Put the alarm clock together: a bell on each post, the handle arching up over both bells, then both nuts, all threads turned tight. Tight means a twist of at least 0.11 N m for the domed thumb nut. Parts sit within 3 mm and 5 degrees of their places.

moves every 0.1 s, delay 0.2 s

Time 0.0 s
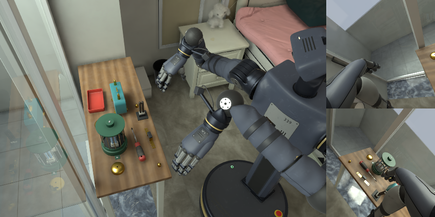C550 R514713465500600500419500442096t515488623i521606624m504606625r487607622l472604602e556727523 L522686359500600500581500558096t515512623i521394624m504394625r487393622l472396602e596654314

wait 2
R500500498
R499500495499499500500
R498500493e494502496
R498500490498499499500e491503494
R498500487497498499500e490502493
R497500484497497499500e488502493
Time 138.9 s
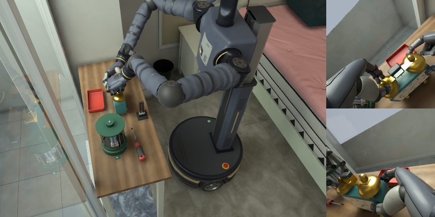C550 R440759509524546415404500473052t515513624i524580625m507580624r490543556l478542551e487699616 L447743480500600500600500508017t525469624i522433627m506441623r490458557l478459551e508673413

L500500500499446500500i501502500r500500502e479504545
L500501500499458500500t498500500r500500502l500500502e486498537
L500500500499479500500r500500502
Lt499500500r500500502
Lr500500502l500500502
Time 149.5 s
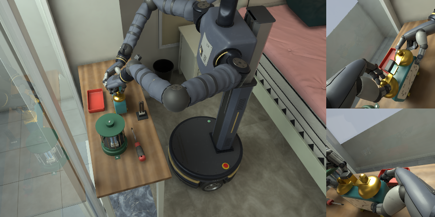C550 R440759509524546415404500473052t515513624i524580625m507580625r490543556l478542551e487699616 L447743481500600500596500473018t525470624i524433625m506440624r490459557l478459553e512673407

Lt497500500m500502500r500500502
Lt498500500r500500502l501501503
Lr500500502l500500502
Lr500500502
Lr500500502l500500502
Lr500500502
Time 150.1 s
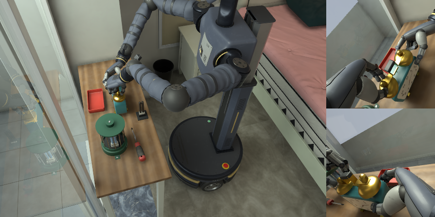C550 R440759509524546415404500472052t515513624i524580625m507580625r490543556l478542551e487699616 L447743481500600500596500473022t515472625i524435626m506434625r490460564l478461558e512673407

hold
L500498500i500501500m500501501
L500488501
L499478503500499500500m500501500
L498480506500495500500e499486506
L497487508500490500500e494488512
L497493509500485500500e491491516
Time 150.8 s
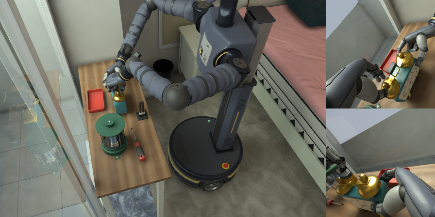C550 R440759509525546415404500472052t515513624i524580625m507580625r490543556l478542551e487699616 L447739481500600500596500473022t515472625i524435626m506435626r490460566l479461560e512671407

L497496510500482500500
L496497511500481500500
L496498512500481500500
L496499513500482500500
L496499513500482500500
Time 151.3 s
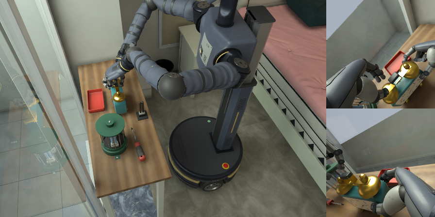C550 R440759509525546415404500472052t515513624i524580625m507580625r490543556l478542551e487699616 L446734486500600500600500501021t515472625i524435626m506436625r490460566l479461560e508666416

L496499513500481500500e488495528
L496499513499481500500
L496499513499481500500
L496499513500482500500
L496499513500482500500
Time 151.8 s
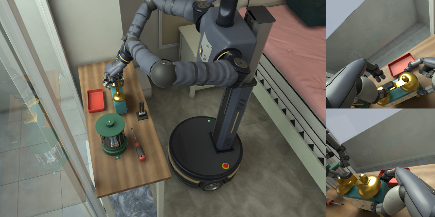C550 R440759509524546415404500472052t515513624i524580625m507580625r490543556l478542551e487699616 L444733493500600500593500535021t515472625i524435626m506436625r490460566l479461560e501664430

L496499513500481500500
L497500513500481500500
Rt501530493 L496500513500482500500
L496499512500482500500e493511527
L496499512500482500500e492519526
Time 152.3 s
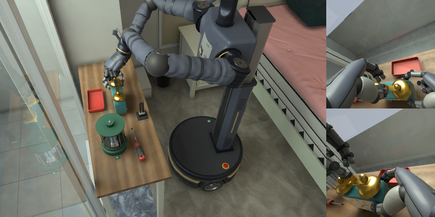C550 R440759509525546415404500472052t515513624i524580625m507580625r490543556l478542551e487699616 L442733500500600500575500566021t515472625i524435626m506436625r490460566l479461560e496666446

L497503510500485500500e493523520
L498505508500488500500e495522515
L499504503
L500502501500498500500
hold
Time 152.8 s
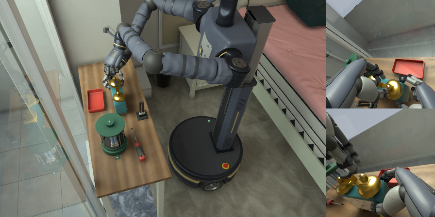C550 R440759509524546415404500472052t515513624i524580625m507580625r490543556l478542551e487699616 L440733506500600500553500585021t515472625i524435626m506436625r490460566l479461560e493675457

hold
L500507500e498510500
L500514500e498518497
L501516500e498517498
L501513500
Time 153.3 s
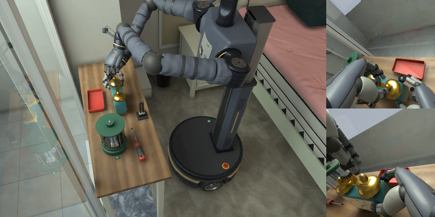C550 R440759509524546415404500472052t515513624i524580625m507580625r490543556l478542551e487699616 L440735506500600500551500586021t515472625i524435626m506436625r490460566l479461560e493678458

L500511500
L500510500
hold
hold
hold
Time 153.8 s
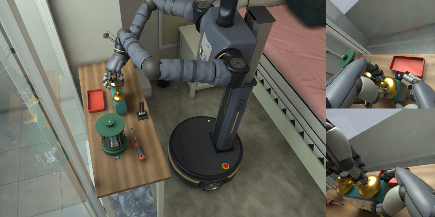C550 R440759509524546415404500472052t515513624i524580625m507580625r490543556l478542551e487700616 L440742506500600500551500586021t515472625i524435626m506436625r490460566l479461560e492684458

Lt500494500i500506500m500505500
hold
Li500506500m500505500
Lt500499500i500506500m500505500
Li500506500m500501500
Lt500496499i499502499m500501499
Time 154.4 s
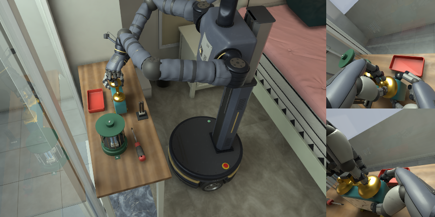C550 R440759509524546415404500472052t515513624i524580625m507580625r490543556l478542551e487700616 L441742506500600500551500586013t515468625i524440626m506439625r490460566l479461560e492684458

L500501500t500491497i499502498m500503498r500499499l500499499
Lt501489497i499503498m500504498r500500497l501500497
L500500500500511500500e500504489
L500500499500530500500r500500497l501500497
L500500499500544500500r500500497l501500497
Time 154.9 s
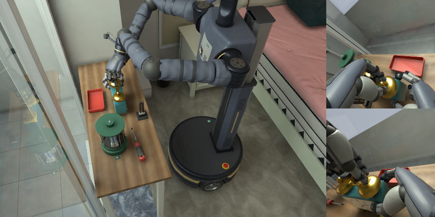C550 R440759509524546415404500472052t515513624i524580625m507580625r490543556l478542551e487700616 L440742506500600501551500586010t515467624i524443625m507440625r490460565l479461559e492684458

L500500499500548500500i499504498m499505498r500500497
L500500499500549500500t499489497i499505498r500500497l500500498
L500500499500549500500t499488496r500500497l500500498
L500500499501549500500l500499498e513500461
L500500499501549500500r500499498l500499498
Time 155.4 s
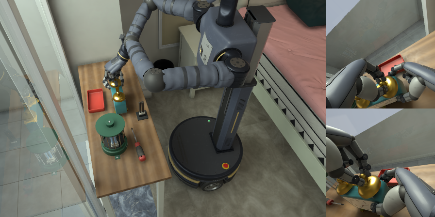C550 R440759509524546415404500472052t515513624i524580625m507580625r490543556l478542551e487699616 L441742506500600500596500529009t516466625i524443625m506442625r490460560l479461554e494684438

L500499498501547500500i498506498
L499499498501543500500
L499499499501537501500m500505498r499499499l500499499
L498499499501523501500
Le501501498
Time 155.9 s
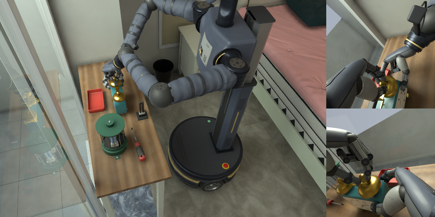C550 R440759509524546415404500472052t515513624i524580625m507580625r490543556l478542551e487699616 L441742506501600499588499452009t516465624i524443625m506441625r491459557l479460552e500687422

Lt498489497r500499499l500499499
hold
L499499499500498500500t498492498i499505499m500504499
L499500499500492500500t500497499i500501500m500501500
L499500499500483500500t500501500i500499500m500499500r500501501l500501501
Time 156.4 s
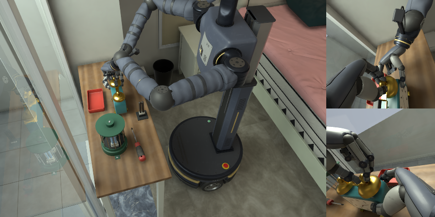C550 R440759509524546415404500472052t515513624i524580625m507580625r490543556l478542551e487699615 L441742506500600500571500429009t516466624i524443625m506441625r490458556l478458551e501688421

L499500499500471499500t500502500i500498500m500498500
L499501500500461499500t500503500i500496500m500497500
L499501500500453500500t500503500i499497500m500496500
L500500501500448500500t500503499i499497499
L500499501499445500500t500501500i500497500r500500501l501500501
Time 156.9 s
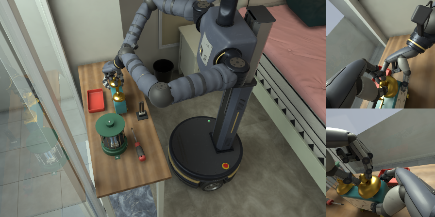C550 R440759509524546415404500472052t515513624i524580625m507580625r490543556l478542551e487699615 L441742506500600500590500455013t516468625i524440626m506440625r490459557l478459551e499686424

L500500502499444500500r500501504e486499550
L500500502499443500500t499500500l501501505
L500500501499443499500
L501501501500456499500r500500502
L501501501500478499500r500500502l500500502
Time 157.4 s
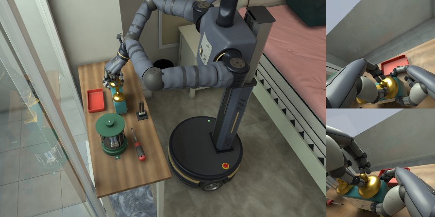C550 R440759509524546415404500472052t515513624i524580625m507580625r490543556l478542551e487700616 L440742506499600501581500559020t516471625i524436626m506436625r490460560l479460553e493686446

L501500500m501499500r500500502l500500502
Lr500500502
Lr500500502l500500502
Lt500496500i500506500m500505500r500500503l500501502
hold
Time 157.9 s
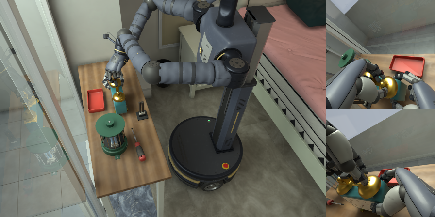C550 R440759509524546415404500472052t515513624i524580625m507580625r490543556l478542551e487699616 L440742506500600501551500586020t515471624i524436626m506435625r490460564l479460558e492689457

Lt500496500i500507499m500505499
Lt500501500i500507499m500506500
Li500503500
Lt500496499i499502499m500501499
Lt501490498i499502499m500501498r500499498l501499498
Lt501488497i499503499m500502498r500500497
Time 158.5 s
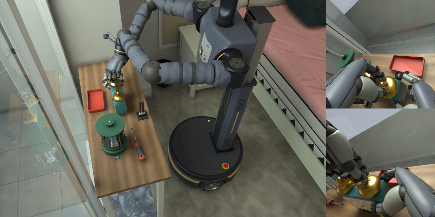C550 R440759509524546415404500472052t515513624i524580625m507580625r490543556l478542551e487699616 L440742506500600500551500586012t515470624i524443626m506442626r490460566l478461560e492689457

L500500500500511500500i499504498m500504498l501499497e500493492
L500500499500530500500t501490497i499506498m499506498r500500497
L500500499500544500500t501493498i499505498m499505498r500500497l500500498
L500500499500548500500t500492498r500500497l500500498
L500500499500549500500t499490497r500500497l500500498e510496455
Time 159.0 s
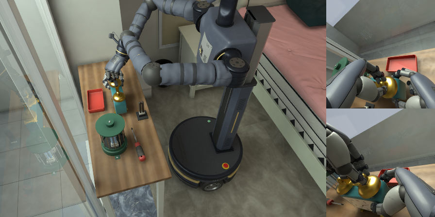C550 R440759509524546415404500472052t515513624i524580625m507580625r490543556l478542551e487699616 L440742506500600500574500568009t516466624i524443625m506441625r490460562l479460557e492687452

L500499499501549500500t499489497i499505499r500500497l500499498
L500500499501549500500i499506498m500504498l500499498e513500461
L500500499501549500500r500499498l500499498
L500499498501547501500l500499498
L499500498501543501500e508501482
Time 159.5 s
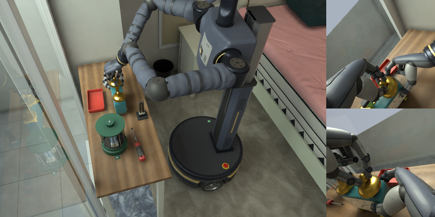C550 R440759509524546415404500473052t515513624i524580625m507580625r490543556l478542551e487699616 L441742506501600499599499484009t516466624i524443625m506442625r490460559l479459553e497685430

L499499499501537500500m500505498r499499499l500499498
L499499499501522500500
L499499499501508500500
Lt499490497r500499499
hold
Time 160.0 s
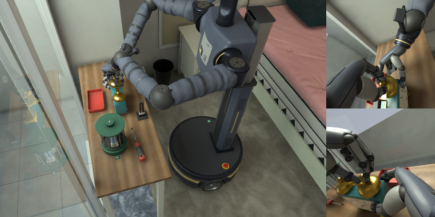C550 R440759509524546415404500473052t515513624i524580625m507580625r490543556l478542551e487699616 L441742506500600500571500430009t516466624i524443625m506442625r490458557l478458551e501687421

L499499499500499500500t499492498i499505499m500504499
Rt502530494 L499500499500492500500t500497499i499502499m500501499
L500500500500484500500t500501500i500499500m500499500r500501501
L500500500500471500500t500502500i500498500m500498500
L500500500500461500500t500503500i500497500m500497500
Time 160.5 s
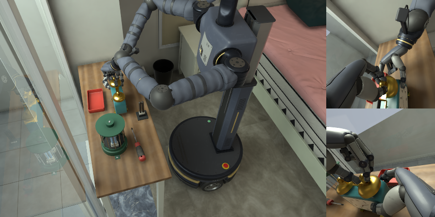C550 R440759509524546415404500473052t516513624i524580625m507580625r490543556l478542551e487699616 L441742506500600500574500433009t516466624i525443626m506441625r490458556l478458551e501687421

L500500500499454500500t500504500i500496500m500496500
L500500501500448500500
L500500501500444500500t500501500i500497500l500500501
L500501501500443499500i499497500r500500503l500501501e486502549
L500501501499444499500i499498500r500501504l501502505
